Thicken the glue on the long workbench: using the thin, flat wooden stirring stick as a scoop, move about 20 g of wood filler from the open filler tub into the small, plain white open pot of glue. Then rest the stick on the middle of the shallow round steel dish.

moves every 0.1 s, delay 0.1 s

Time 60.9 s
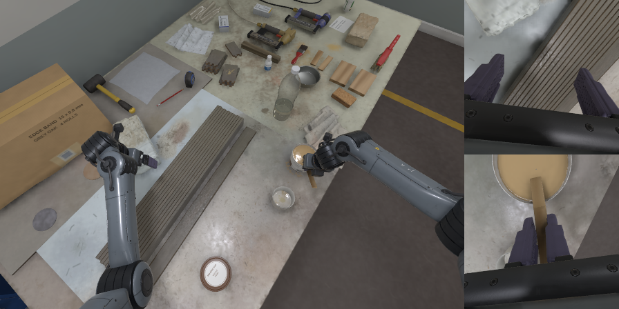C564 R577709332503597522599500485017e610608259 L421691328513597519599488492094e443648235 E500564

R502512517
R502512516
R502510515
R502506510502500500500
R501503505505500499500
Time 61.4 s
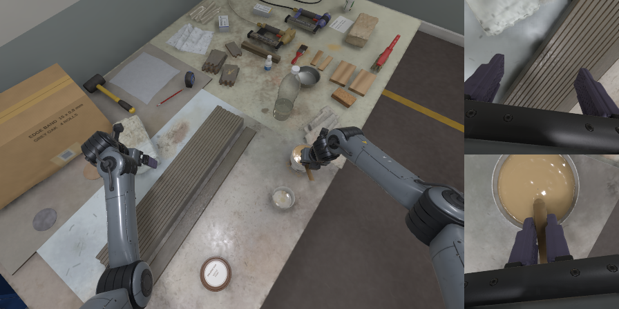C564 R579716341503597522599500485017e600611265 L421691328513597519599488492094e443648235 E500564

R501501500509500499500
R500497497512500499500
R500495495514500498500
R499495496515500498500
R499495496515500498500
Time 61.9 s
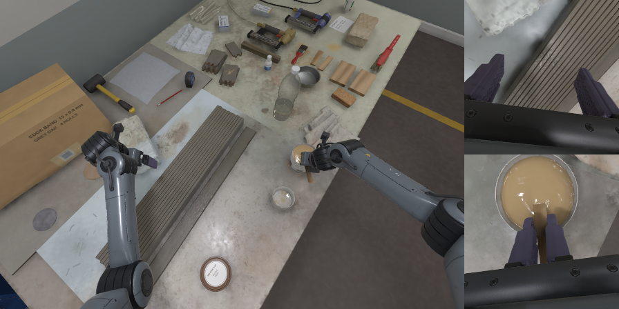C564 R579715341506592539599500485017e609612258 L421691328513597519599488492094e443648235 E500564

R500494496515500498500
R499494496515500498500
R499493496515500498500
R499493496514500498500
R500494497513500498500
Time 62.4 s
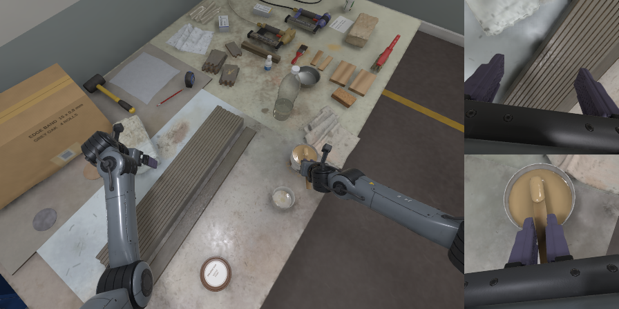C564 R578712339510577563599500485017e617613249 L421691328513597519599488492094e443648235 E500564

R500495499510500499500
R500497499506500500500
R501498500503500500500
hold
hold
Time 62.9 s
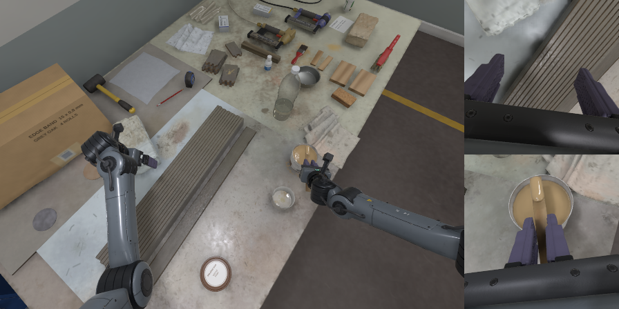C564 R578710337511566574599500485017e619614247 L421691328513597519599488492094e443648235 E500564

hold
hold
hold
hold
hold
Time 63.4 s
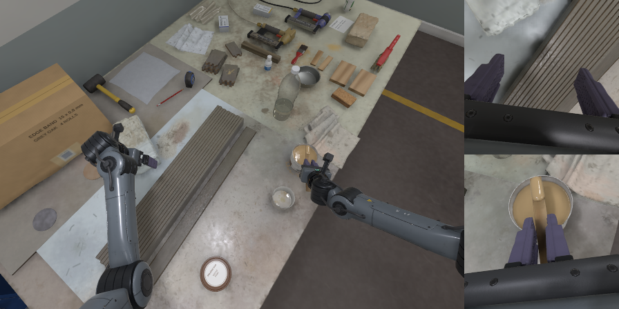C564 R578710338511566574599500485017e619614247 L421691328513597519599488492094e443648235 E500564

hold
hold
R496501493500499500500
R491501483500499501500
R485502471501498502500
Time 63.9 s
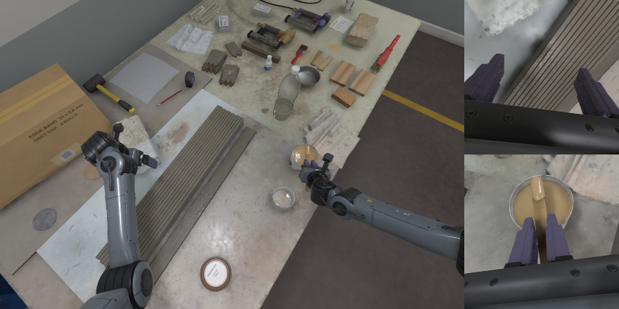C564 R578710337511566574599500486017e619614247 L421691329513597519599488492094e443648235 E500564

R479502462501498502500
R476502457500498503500
R476503454500497503500
R476503454500497503500e500505494
R475503454500497503500
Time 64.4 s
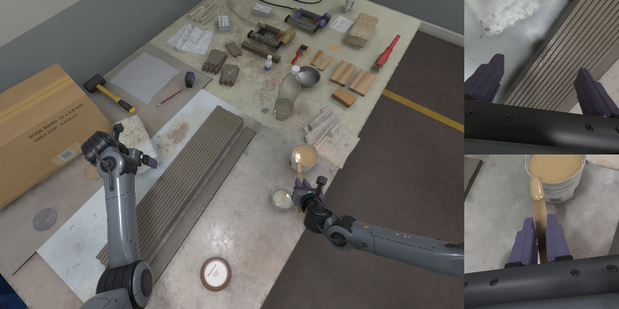C564 R566711315504566575599505490017e622615241 L421691328513597519599488492094e443648235 E500564

R474503457501499505500
R476505459501502507500
R479506469500508513500
R481506481499516521500
R484506493499523528500
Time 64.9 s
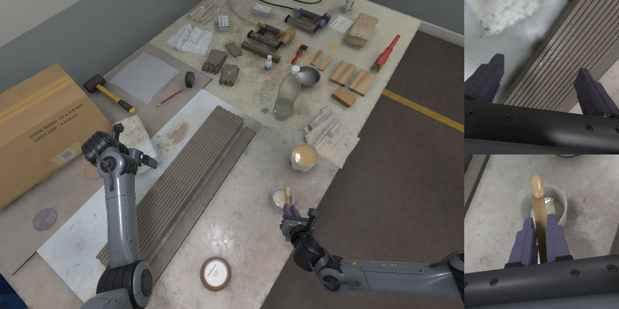C564 R553713293498566575597519486017e619623237 L421692328513597519599488492094e443648235 E500564

R486506500499527532500e491515489
R490505504499529534500e493513489
R492502506499529534500e495512487
R494499507499529534500e497510486
R496495509498529534500e499507487
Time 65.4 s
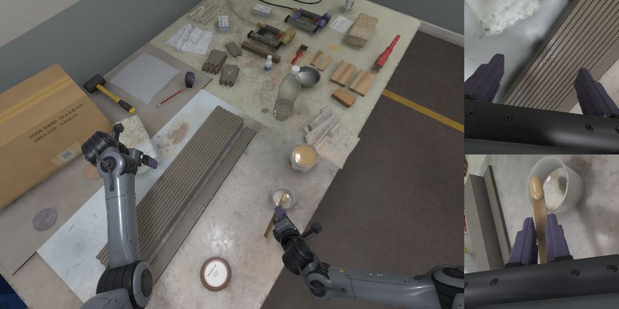C564 R546716292496565576551566446017e614631230 L421692328513597519599488492094e443648235 E500564

R498492510498529535500e501505487
R501491510499529535500e502504486
R504491510499528533500e503503486
R506492509499526531500e503501487
R506494507500520524500e503501490
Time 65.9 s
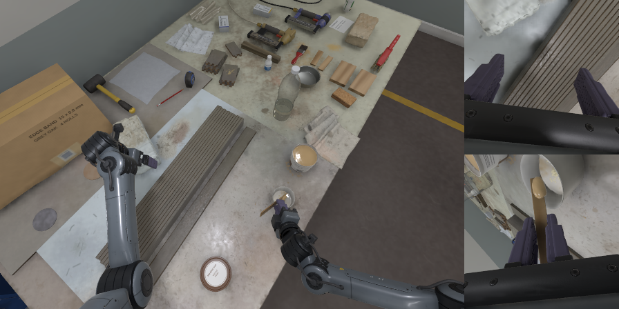C564 R546712298496564576468572438017e615634223 L421692328513597519599488492094e443648235 E500564

R505496504500513515500e502501494
R502498501500507508500
hold
R500500500
hold
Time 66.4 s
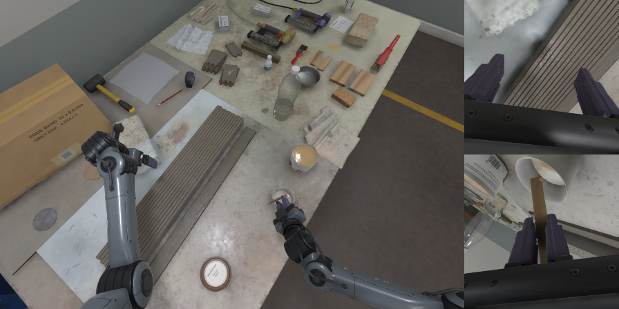C564 R548710300497564577438559449017e616634219 L421692328513597519599488492094e443648235 E500564

hold
hold
hold
hold
hold
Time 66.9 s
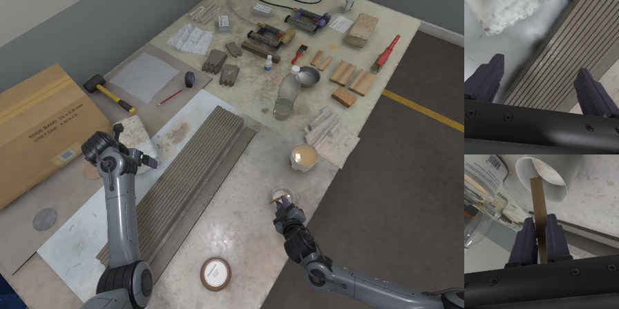C564 R548710300497564577438559449017e616634219 L421692328513597519599488492094e443648235 E500564

hold
hold
hold
hold
hold
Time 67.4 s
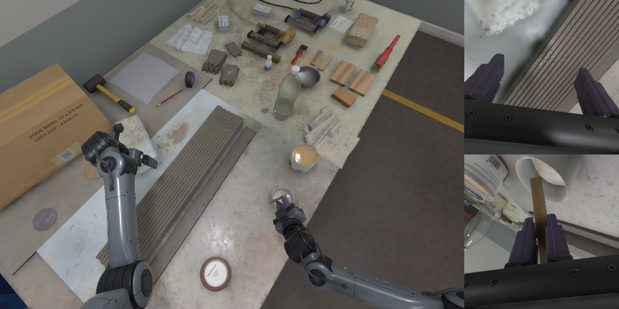C564 R548710300497564577438559449017e616634219 L421692328513597519599488492094e443648235 E500564

hold
hold
hold
hold
hold
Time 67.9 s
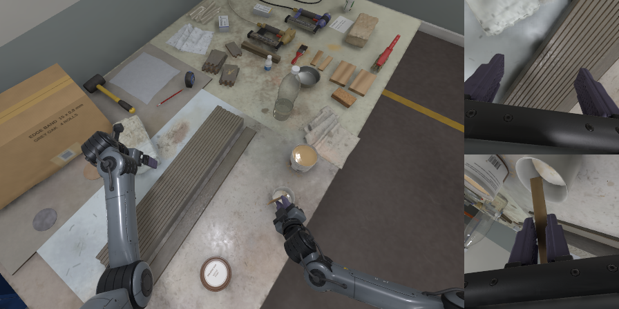C564 R548710300497564577438559449017e616634219 L421692328513597519599488492094e443648235 E500564

hold
hold
hold
hold
hold
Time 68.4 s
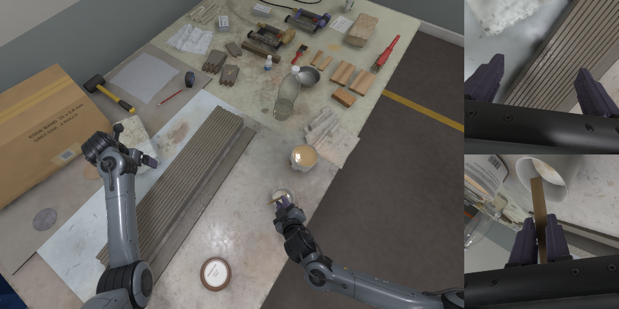C564 R548710300497564577438559449017e616634219 L421692328513597519599488492094e443648235 E500564

hold
hold
hold
hold
hold
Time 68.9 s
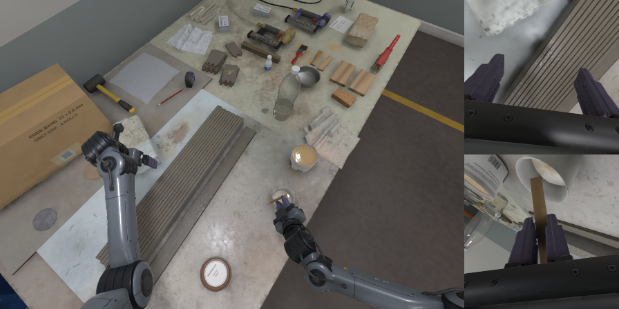C564 R548710300497564577438559449017e616634219 L421692328513597519599488492094e443648235 E500564

hold
hold
hold
hold
hold
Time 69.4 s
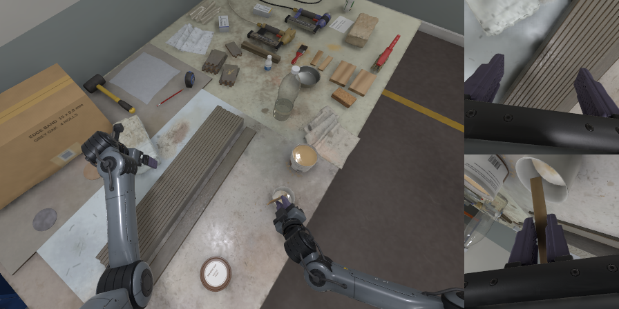C564 R548710300497564577438559449017e616634219 L421692328513597519599488492094e443648235 E500564

hold
hold
hold
hold
hold
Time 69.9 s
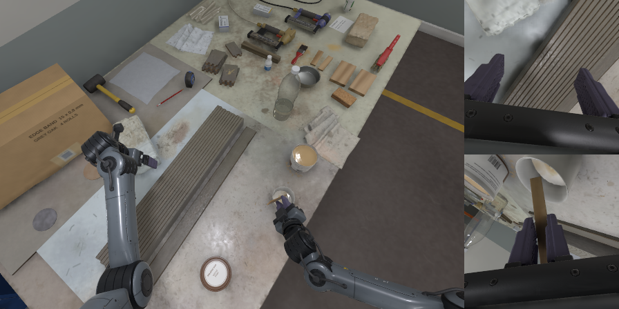C564 R548710300497564577438559449017e616634219 L421692328513597519599488492094e443648235 E500564

hold
hold
hold
hold
hold
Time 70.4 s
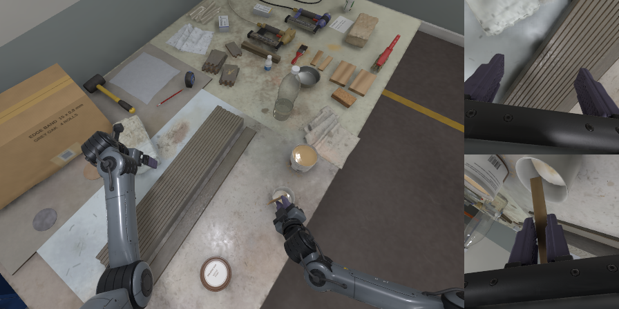C564 R548710300497564577438559449017e616634219 L421692328513597519599488492094e443648235 E500564

hold
hold
hold
hold
hold
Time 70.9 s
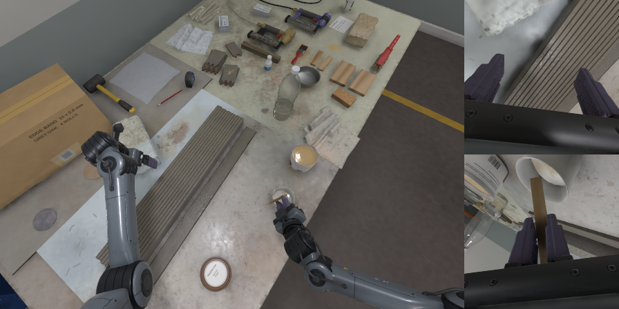C564 R548710300497564577438559449017e616634219 L421692328513597519599488492094e443648235 E500564

hold
hold
hold
R500500500500499499500
R499499499500496495500
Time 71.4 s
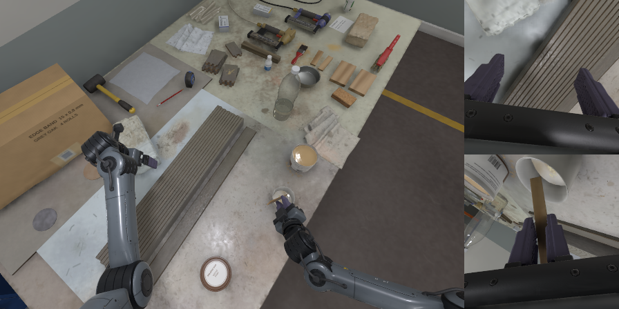C564 R548710300497564577438559449017e616634219 L421692328513597519599488492094e443648235 E500564

R497498497500492490500
R496496495500485482500
R495495493501479475500
R496495491501476471500
R499496490501474469500
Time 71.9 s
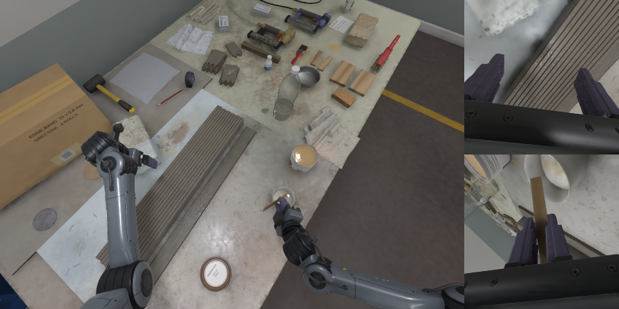C564 R546708297497564577469572438017e616632222 L421692328513597519599488492094e443648235 E500564

R509496493500476470500e509486513
R520495497499479473500
R534496504498484476500
R546497507497488478500
R553497510496490480500
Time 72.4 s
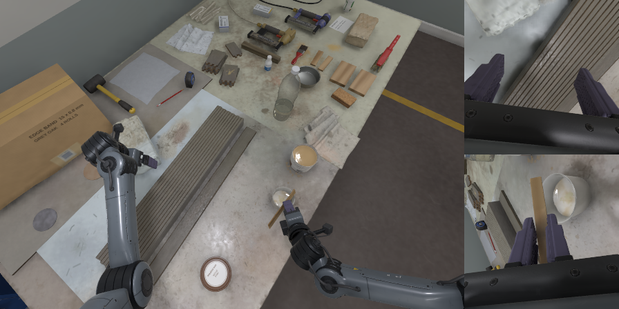C564 R554706295500566575536570438017e623624227 L421692328513597519599488492094e444648235 E500564

R556496512496491481500
R557496512496492482500
R557497511496492482500
R557496511496492481500
R558496511496492481500e513476497
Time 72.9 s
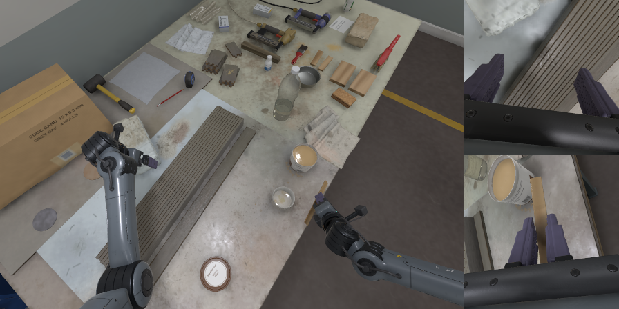C564 R582704300511570571566548442017e635609224 L421692328513597519599488492094e443648235 E500564

R559496511496492482500
R559496512497492482500
R555496510497492482500
R550496509497493484500
R538497507497495488500
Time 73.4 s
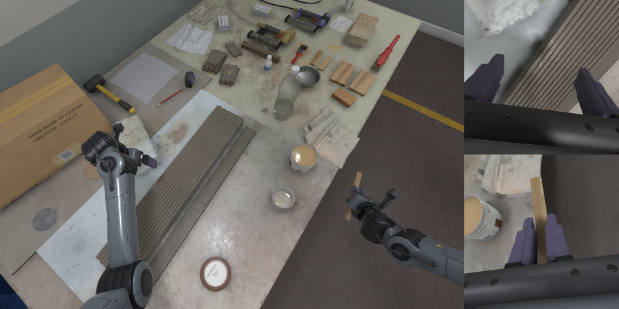C564 R618702307526567569588513454017e640598221 L421691328513597519599488492094e443648235 E500564

R524497505498496492500
R511499502
R503500500500500499500
hold
hold
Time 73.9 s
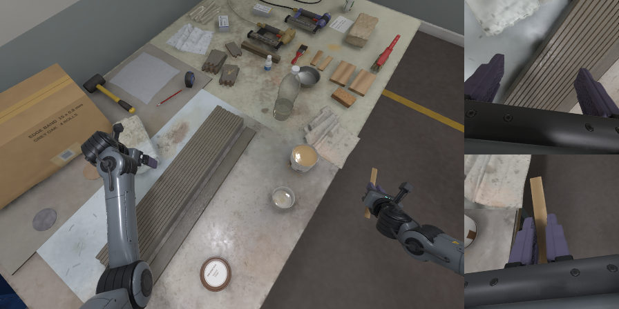C564 R630701309531566568591500459017e641596220 L421691328513597519599488492094e443648235 E500564

hold
hold
hold
hold
hold
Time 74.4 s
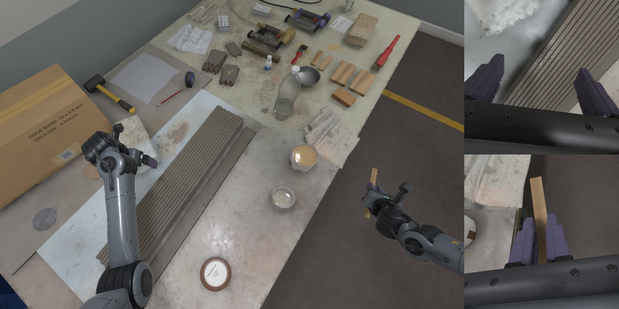C564 R630701309531566568591500459017e641596220 L421691328513597519599488492094e443648235 E500564

B501498501
B504494505
B509488511
B515481517
R501499502 B520474522
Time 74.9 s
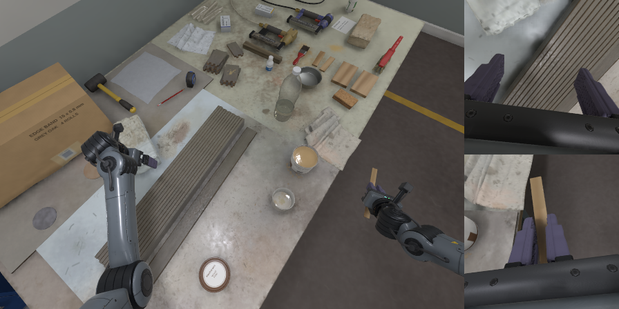C564 R630701310531566569591500459017e642596222 L421691328513597519599488492094e444648236 E500564

B524469527
B528464531
B532460535
B535456539
B537452542
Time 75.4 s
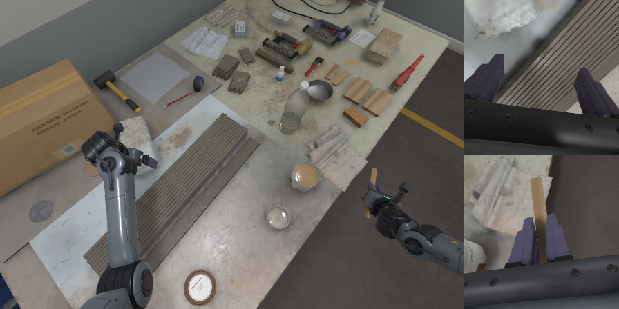C564 R629699317531566569591500460017e642594229 L420690334513597519599488493094e443646241 E500564

B540450544
B542448546
B542447547
B542447547
B542447547
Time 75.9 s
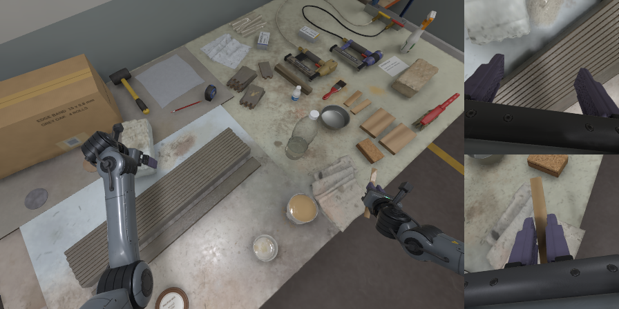C564 R629699318530566569592500460017e642595229 L421690334513597519599488493094e444647241 E500564

B542449546
B540451544
B537453541
B534456538
B532460535
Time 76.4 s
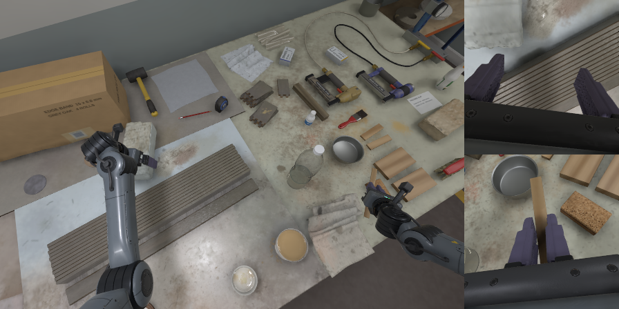C564 R629697321529566569592500462017e644592233 L420687333513597520599488495094e446644241 E500564

B528465531
B523470527
B518475521
B514481516
B509488511
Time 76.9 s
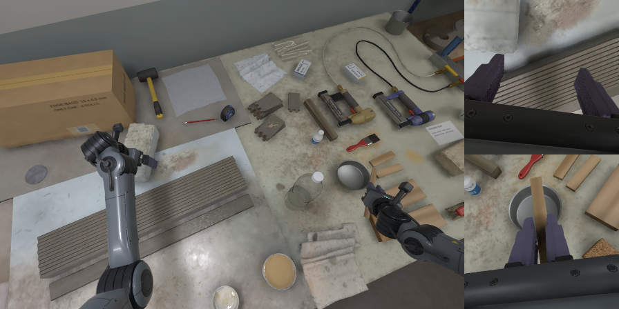C564 R626701314531566569591500459017e639596227 L417692332513597519599488492094e441648239 E500564

B504495505
hold
hold
hold
hold
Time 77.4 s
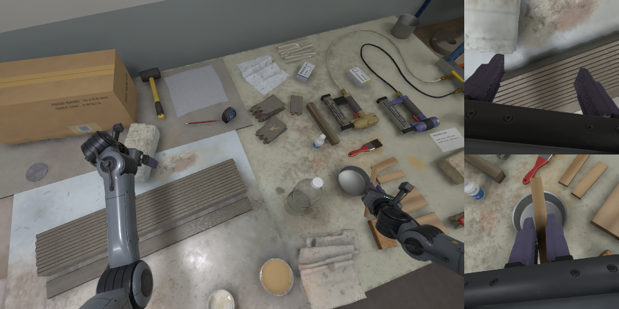C564 R629698314531566569591500459017e641593225 L421688332513597519599488492094e443645239 E500564

R501505508
R502510517500499500500
R503517526
R504524531500499500500
R505527529
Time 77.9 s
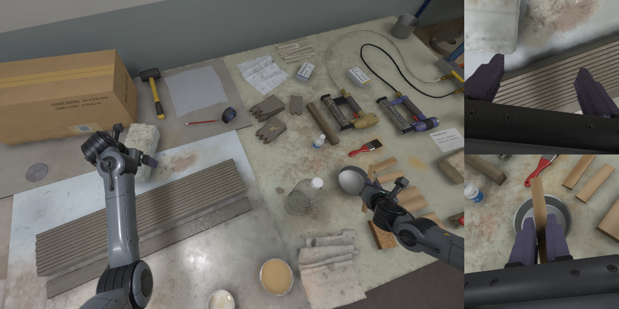C564 R630702320530566569592500460017e638597230 L421688332513597519599488492094e443645239 E500564

R506528523
R507528518
R506526515
R504519511
R503511506
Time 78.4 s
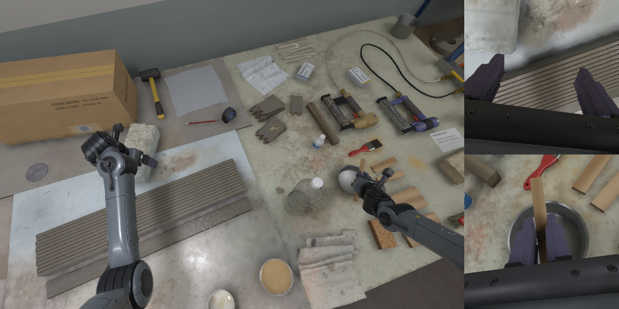C564 R634718333530566569592500460017e627611240 L421688332513597519599488492094e443645239 E500564

R502505502
hold
R500500500
hold
hold
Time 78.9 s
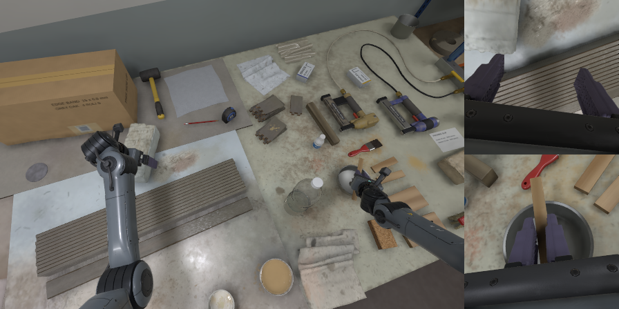C564 R634721335530566569592500460017e624613242 L421688332513597519599488492094e443645239 E500564

R500502501
R500504501
R500504501
R500504500
R501504500
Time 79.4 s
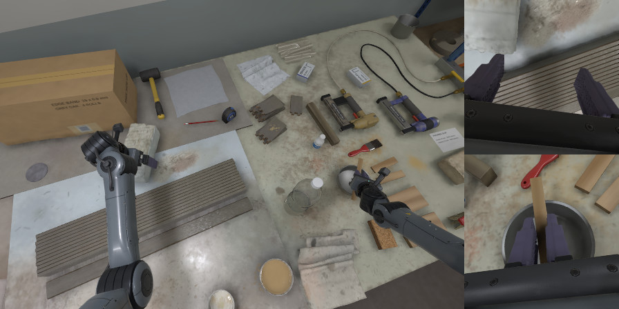C564 R634722335530566569592500460017e622615242 L421688332513597519599488492094e443645239 E500564

R501504501
R500504501
R499504501
R500505501
R500505500
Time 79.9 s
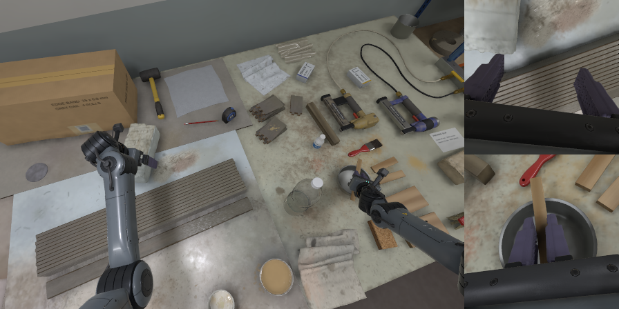C564 R635725336530566569592500460017e620617243 L421688332513597519599488492094e443645239 E500564

R500505500
R500505500
R500505500
R500500500
R500500499
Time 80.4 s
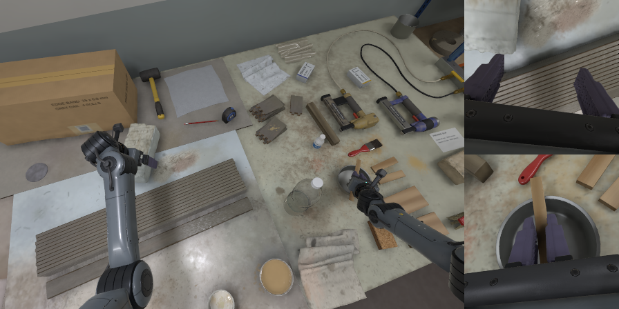C564 R635727336530565569592500460017e618619243 L421688332513597519599488492094e443645239 E500564

hold
hold
hold
hold
R500500500500500500523
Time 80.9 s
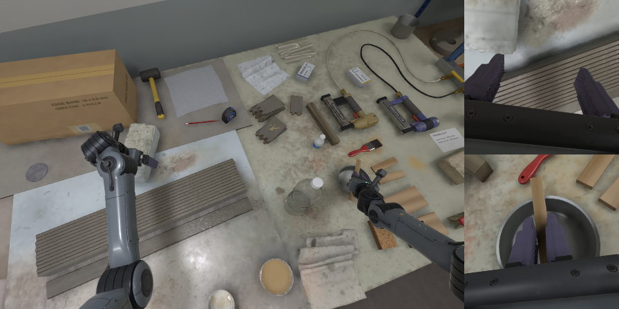C564 R635727336530566569592500460017e618618243 L421688332513597519599488492094e443645239 E500564

R500500499500499500500
R500499499
R500496499
R499491499500500500527
R499483498
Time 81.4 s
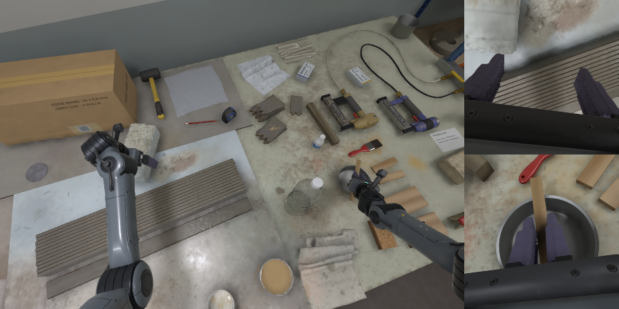C564 R635726335529566569592500461017e619618243 L421688332513597519599488492094e443645239 E500564

R498475495500500500523
R496469490
R493466484500500500507
R491464479
R490463476
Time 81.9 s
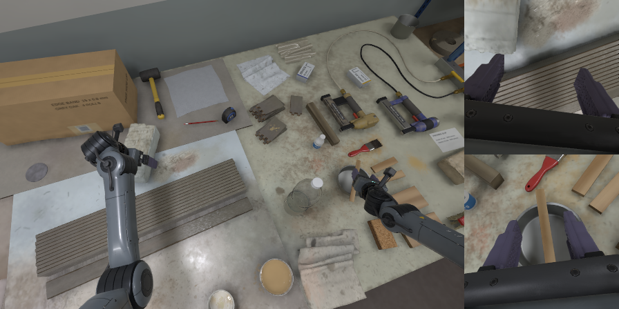C564 R633714332530566569592500461057e631606236 L421688332513597519599488492094e443645239 E500564

R490465475
R491468477
R493476484
R495486490501500500503
R497494496
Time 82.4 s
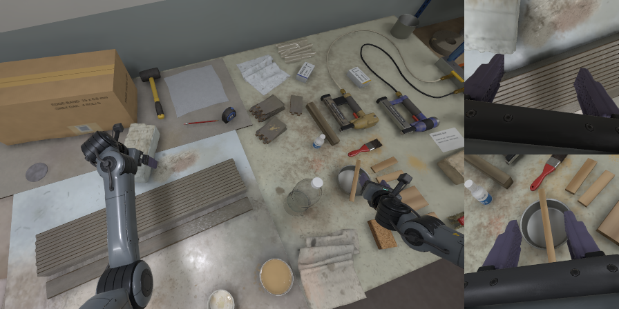C564 R627693318530566569592500461058e641592225 L421688332513597519599488492094e443645239 E500564

hold
R500500500
hold
hold
hold
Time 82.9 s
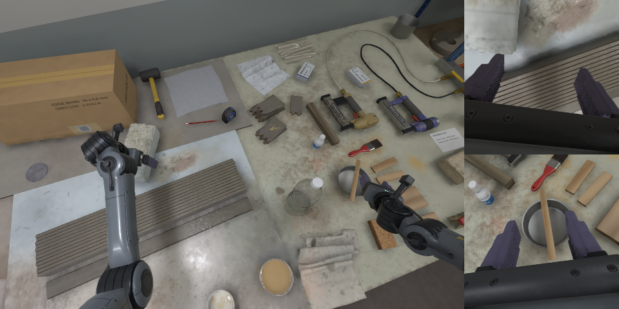C564 R627692317530565570592500461061e642591224 L421688332513597519599488492094e443645239 E500564

hold
hold
hold
hold
hold
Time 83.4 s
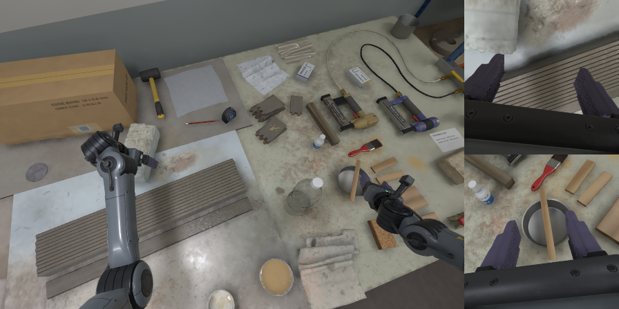C564 R627692317530565570592500461061e642591224 L421688332513597519599488492094e443645239 E500564

hold
hold
hold
hold
hold
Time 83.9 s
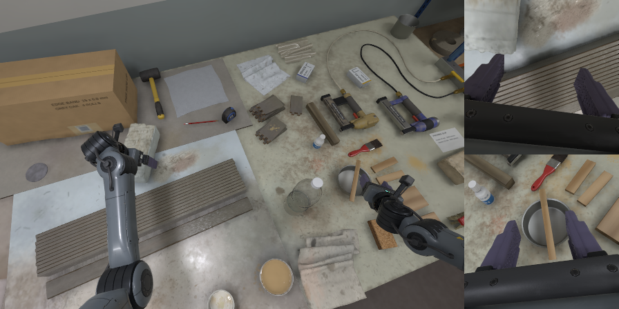C564 R627692317530565570592500461061e642591224 L421688332513597519599488492094e443645239 E500564

hold
hold
hold
hold
hold
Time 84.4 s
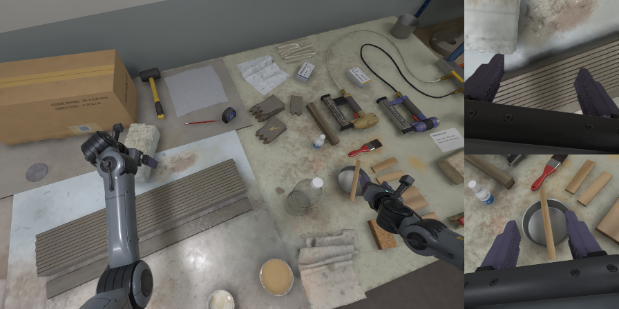C564 R627692317530565570592500461061e642591224 L421688332513597519599488492094e443645239 E500564

done
